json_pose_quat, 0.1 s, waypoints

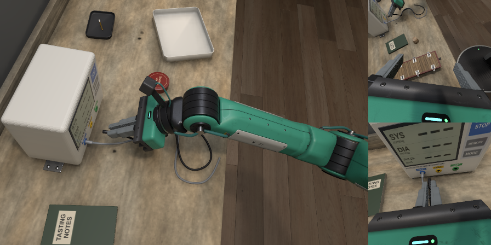R 637 -503 65, 84 2 -55, 1 -100 -2, 6. L 514 4 240, -15 -73 -66, -83 46 -31, 110. Camera 525 -177 671, -6 -52 -85, -99 -7 11
{"right": {"position": [0.637, -0.503, 0.065], "rotation": [0.012, -0.879, -0.002, -0.476], "gripper": 0.006}, "left": {"position": [0.514, 0.004, 0.240], "rotation": [0.257, 0.410, -0.814, 0.321], "gripper": 0.110}}

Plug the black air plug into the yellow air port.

{"right": {"position": [0.640, -0.518, 0.055], "rotation": [-0.006, -0.881, 0.023, -0.473], "gripper": 0.000}}
